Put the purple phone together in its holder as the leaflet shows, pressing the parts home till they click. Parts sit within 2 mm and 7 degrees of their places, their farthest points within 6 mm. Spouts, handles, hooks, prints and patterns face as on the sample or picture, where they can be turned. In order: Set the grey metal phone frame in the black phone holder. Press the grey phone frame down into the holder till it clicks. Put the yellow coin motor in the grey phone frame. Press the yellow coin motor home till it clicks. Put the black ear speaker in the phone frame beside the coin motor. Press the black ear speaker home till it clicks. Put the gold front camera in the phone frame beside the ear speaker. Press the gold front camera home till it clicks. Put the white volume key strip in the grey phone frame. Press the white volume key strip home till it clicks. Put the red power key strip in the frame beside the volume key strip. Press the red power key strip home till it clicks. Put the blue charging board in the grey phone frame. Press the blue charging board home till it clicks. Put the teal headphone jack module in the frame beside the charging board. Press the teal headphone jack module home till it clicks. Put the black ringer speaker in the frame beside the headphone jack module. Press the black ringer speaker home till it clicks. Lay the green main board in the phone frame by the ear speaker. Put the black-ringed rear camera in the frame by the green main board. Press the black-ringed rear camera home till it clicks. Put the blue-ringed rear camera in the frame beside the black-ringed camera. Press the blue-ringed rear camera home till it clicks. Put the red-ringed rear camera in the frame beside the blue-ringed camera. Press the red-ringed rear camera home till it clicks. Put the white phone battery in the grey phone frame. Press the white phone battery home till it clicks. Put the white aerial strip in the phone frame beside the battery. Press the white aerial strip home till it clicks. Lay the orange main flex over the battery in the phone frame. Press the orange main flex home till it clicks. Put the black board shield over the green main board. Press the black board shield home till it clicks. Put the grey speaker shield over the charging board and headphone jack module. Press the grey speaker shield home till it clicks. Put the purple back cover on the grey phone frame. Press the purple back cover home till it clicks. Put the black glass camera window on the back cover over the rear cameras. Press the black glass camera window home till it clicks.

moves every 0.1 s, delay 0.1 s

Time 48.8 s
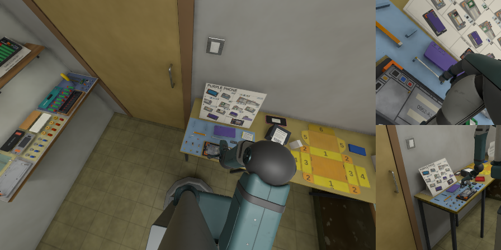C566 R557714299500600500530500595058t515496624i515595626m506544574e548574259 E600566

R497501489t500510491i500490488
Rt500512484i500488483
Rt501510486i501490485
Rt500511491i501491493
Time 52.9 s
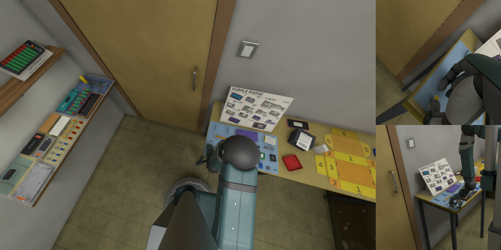C566 R538726296500600500515500599009t517529607i518565608m506543574e537585266 E600566

hold
Rt500504500i500495500
Rt500502500i500495500
Ri501495500
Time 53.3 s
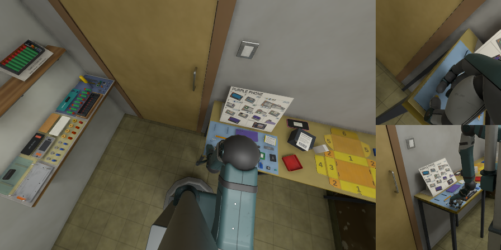C566 R538726296500600500515500599002t518534607i518560608m506543574e537585266 E600566

Rt500502500i501495500
Rt500503500i501495500
Rt500499499i500499499
Rt500501498i500498498m500500498
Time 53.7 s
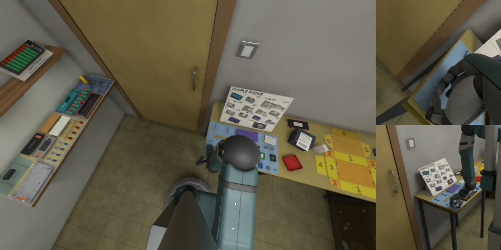C566 R538726296500600500515500599000t518535607i519555609m506543574e537585266 E600566

Rm500500497
Rt500503499i500497499m500500497
R500498500t500502499i500498499m500500497
R500495500m500500497
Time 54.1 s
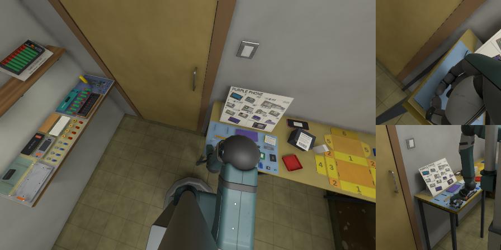C566 R538726296500600500515500599000t518535606i519555608m506543571e537585266 E600566

R500489500
R500484500
R500483501
R501484503
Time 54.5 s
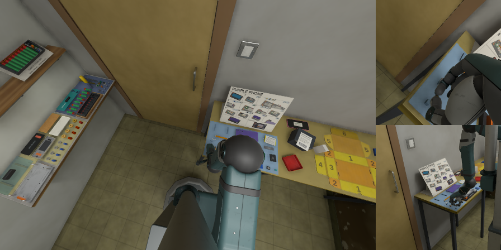C566 R538721296500600500515500599000t518535606i519555608m506543569e537581265 E600566

R501490502
hold
hold
hold
R512500498500503500500
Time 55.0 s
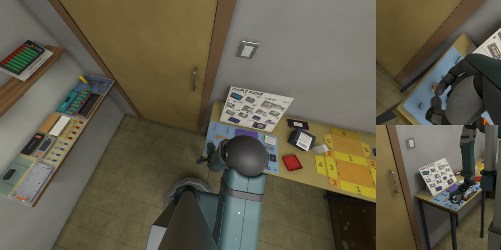C566 R538718297500600500515500599000t518535606i519555608m506543569e537577263 E600566

R526500495500507500500
R538500492500510500500
R544501490500512500500
R548501489500512500500
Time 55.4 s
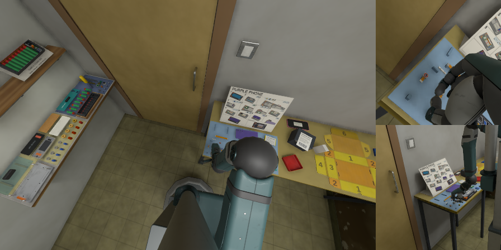C566 R547718295500600500524500597000t518535606i519555608m506543569e543577262 E600566

R548502489500512499500
R544502490500511500500
R539503491500509500500
R531504493500507499500
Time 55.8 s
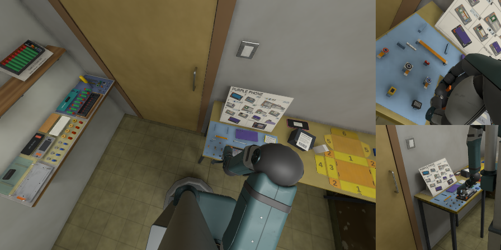C566 R566719291500600500540500591000t518535606i519555608m506543569e556578258 E600566

R524505494500505500500
R514504496500503500500
hold
hold
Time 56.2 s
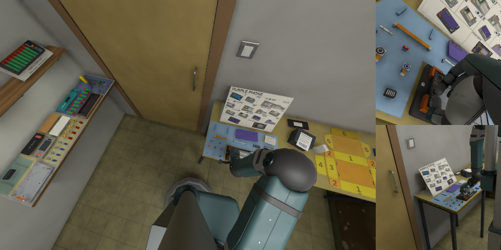C566 R576720289500600500548500588000t518535606i519555608m506543569e563580256 E600566

hold
R500502499
R500505500
R500506500
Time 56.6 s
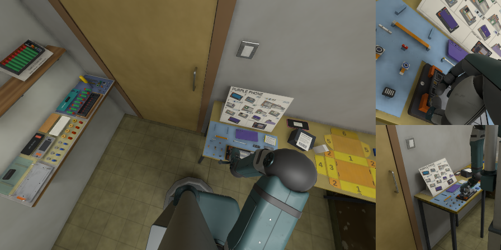C566 R577721289500600500548500588000t518535606i519555608m506543569e563580256 E600566

R500505500t500501500
Ri500499500
Rt500499500i500501500
Rt500497500i499504500
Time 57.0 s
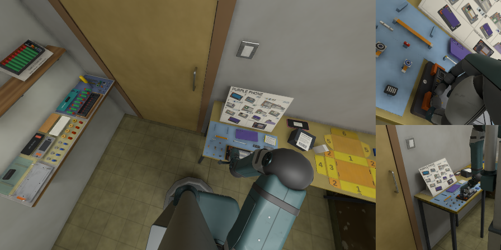C566 R577723289500600500548500588000t518535606i519555608m506543569e563582256 E600566

Rt500496500i499505500
Ri499505500m500500501
Rt500499500
R500498499
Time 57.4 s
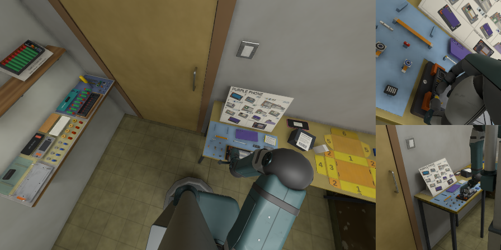C566 R577723289500600500548500588005t518531606i518560608m506543569e563582256 E600566

R500496500t500502500m500500502
R502495504502500499500m500500502
R503496507504500498500m500500502
R503499507505500498500m500500502
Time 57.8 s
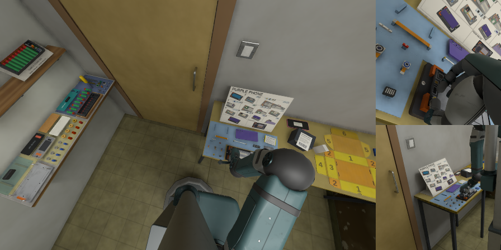C566 R577721289501600501548499588005t518532606i518561608m506543571e563581256 E600566

R502501506504500498500m500500502
R501504503m500500502
R500507501
R500508499
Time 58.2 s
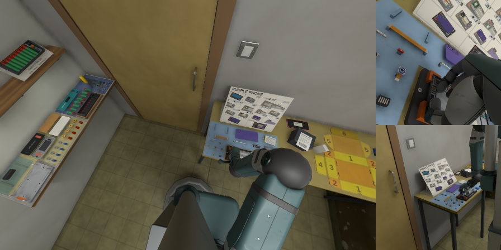C566 R578721292503600506548493588004t518533606i518561608m506543573e563583257 E600566

R500508499m500501501
Rt500499502
R501507501t500498504
Rt500497504
Rt500497505
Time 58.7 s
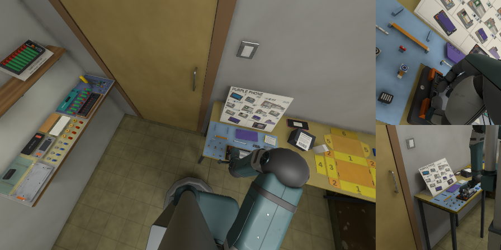C566 R578723292503600506548493588003t518534603i518561608m506544574e564585258 E600566

R500505501t500494505i500502500
R500498500498500501500t500493506
R500491498496500502500
R499487494496501502500t500494504
R498487493497501502500t500499500
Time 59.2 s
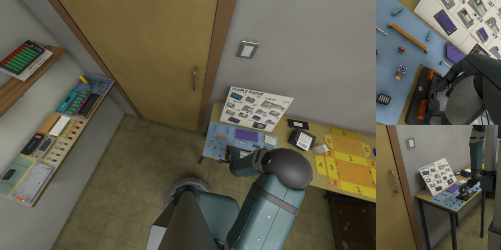C566 R578721291502600503548497588009t518529608i518563608m506544574e563582256 E600566

R498492495t500502498
Rt500503497
hold
hold
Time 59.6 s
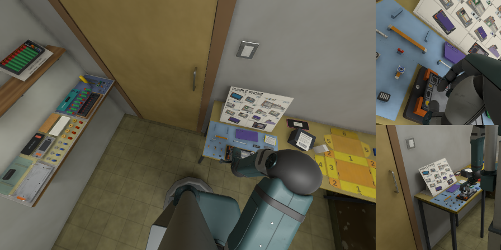C566 R577718289500600500549500587009t518529608i518563608m506544574e562577254 E600566

B501500500
B510500500
B525500500
B538500499
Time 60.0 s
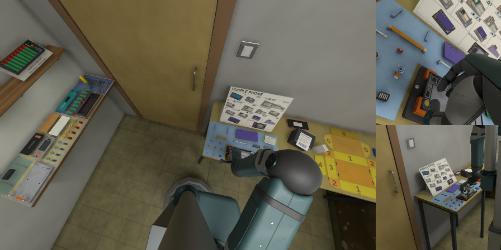C566 R578717289500600500549500587008t518530607i518563608m506544574e564577254 E600566

R503501499 B541500499
B533500499
B517500499
hold
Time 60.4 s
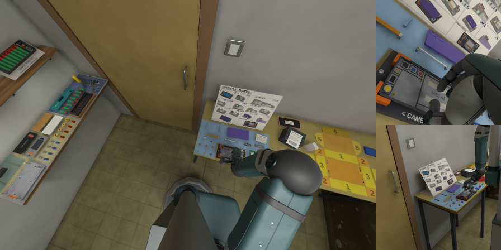C566 R576718289500600500549500587008t518530607i518563608m506544574e561577255 E600566

hold
hold
hold
hold
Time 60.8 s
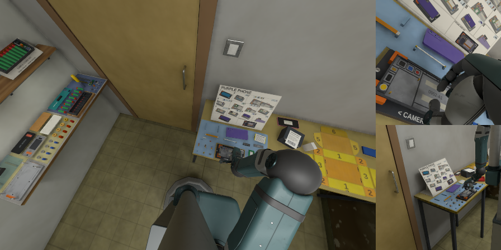C566 R577718289500600500549500587008t518530607i518563608m506544574e563577254 E600566

hold
R489500501500497500500
R478500503500494500500
R467500504500492500500
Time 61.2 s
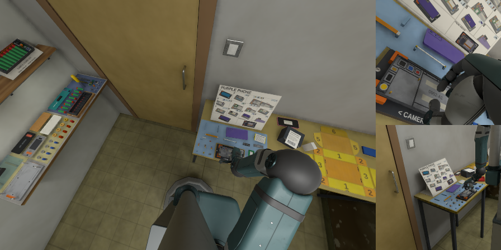C566 R576718289500600500547500588008t518530607i518563608m506544574e562577255 E600566

R460501505500490500500
R458502506500489500500
R458502505500489500500
R461503505500489500500
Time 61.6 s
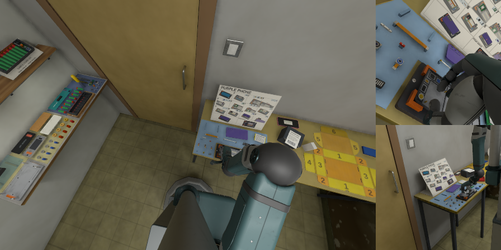C566 R561718291501600500535500594008t518530607i518563608m506544574e552577259 E600566

R466504505500491500500
R473505504500493500500
R479505502500495500500
R488503501500497500500
